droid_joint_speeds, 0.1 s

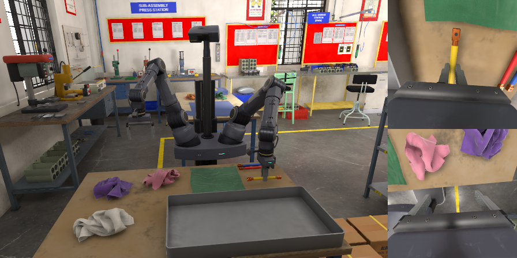R joints 21 -3 -2 107 -20 69 -17, 324 -398 214, 0 0 -100, 0 -100 0, 110. L joints 8 44 14 89 -38 55 -64, 527 204 43, 0 0 -100, -100 0 0, 14. Torso joints 479. Base. Camera 1583 -213 665, -95 7 -32, 8 100 -3

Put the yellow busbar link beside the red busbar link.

[0.00, 0.00, 0.00, 0.00, 0.00, 0.00, 0.00, 0.00, 0.05, -0.46, -0.04, 0.85, -0.04, -0.39, 0.24, 1.00, 0.000, 0.000, 0.000, 0.00]
